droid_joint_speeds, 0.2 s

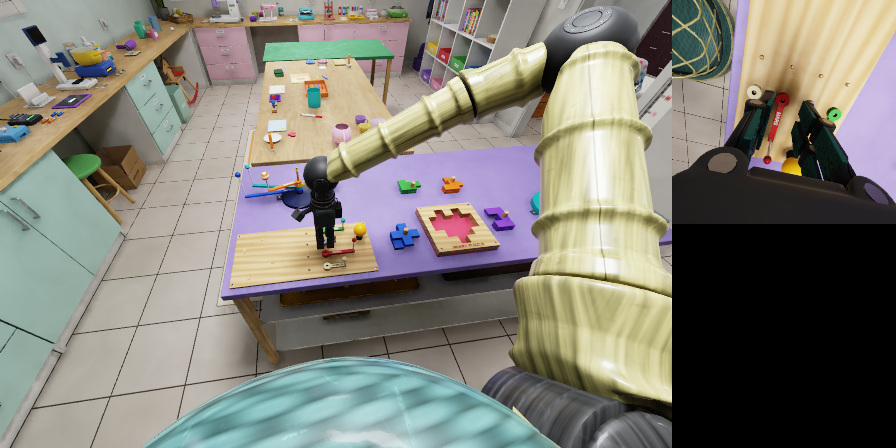R joints 119 36 47 121 -81 -57 -9, 617 -129 83, 0 0 -100, 99 -15 0, 34. Torso joints 597. Base. Camera 127 -23 678, 66 -19 -73, -28 -96 0

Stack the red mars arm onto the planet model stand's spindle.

[-0.06, -0.03, -0.05, -0.01, -0.08, 0.08, 0.05, 0.70, -0.001, 0.000, 0.000, 0.00]
